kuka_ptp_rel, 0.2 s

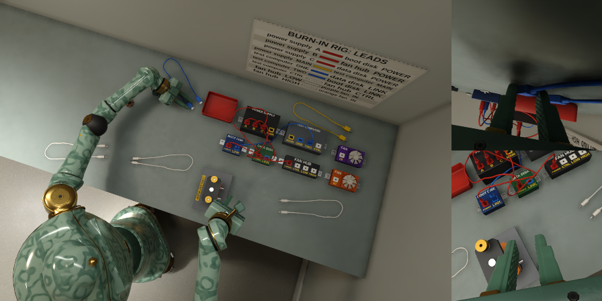R joints 139 20 -100 76 127 -81 52, 651 -42 274, 50 28 -82, 49 -87 0, 22. L joints 77 53 -46 46 141 -87 131, 681 433 15, 48 -66 -58, 80 60 -1, 23. Torso joints 192. Base. Camera 614 -39 1272, 9 16 -98, 89 -46 1

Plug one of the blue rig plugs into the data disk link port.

L: PTP_REL {A1 -0.25, A2 0.29, A3 -0.01, A4 0.80, A5 -0.32, A6 0.55, A7 0.04}
L: GRIP(0.0)
